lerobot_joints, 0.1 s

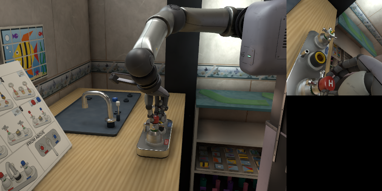R joints 95 -7 65 65 119 104 19, 420 67 109, 0 0 -100, -66 -75 0, 20, tips 12 23 104, 20 56 106, 5 55 105, -8 36 47. Torso joints 825. Base. Camera 544 784 396, -12 -95 -29, -99 12 1
{"j1.pos": 95.4, "j2.pos": -7.3, "j3.pos": 64.7, "j4.pos": 64.8, "j5.pos": 118.6, "j6.pos": 104.3, "j7.pos": 18.5, "grip.pos": 25, "thumb_x.pos": 11.6, "thumb_y.pos": 22.8, "thumb_z.pos": 104.3, "index_x.pos": 20.1, "index_y.pos": 55.7, "index_z.pos": 105.9, "middle_x.pos": 5.1, "middle_y.pos": 54.9, "middle_z.pos": 105.1, "ring_x.pos": -8.5, "ring_y.pos": 35.6, "ring_z.pos": 47.1, "t1.pos": 825.4, "forward.pos": 0.0, "left.pos": 0.0, "turn_left.pos": 0.0}

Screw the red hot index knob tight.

{"j1.pos": 97.0, "j2.pos": -8.0, "j3.pos": 63.7, "j4.pos": 69.0, "j5.pos": 113.1, "j6.pos": 104.1, "j7.pos": 8.8, "grip.pos": 30, "thumb_x.pos": 12.2, "thumb_y.pos": 20.3, "thumb_z.pos": 104.3, "index_x.pos": 20.1, "index_y.pos": 58.6, "index_z.pos": 105.9, "middle_x.pos": 5.6, "middle_y.pos": 57.4, "middle_z.pos": 105.0, "ring_x.pos": -8.5, "ring_y.pos": 34.5, "ring_z.pos": 48.2, "t1.pos": 825.4, "forward.pos": 0.1, "left.pos": 0.0, "turn_left.pos": 0.0}
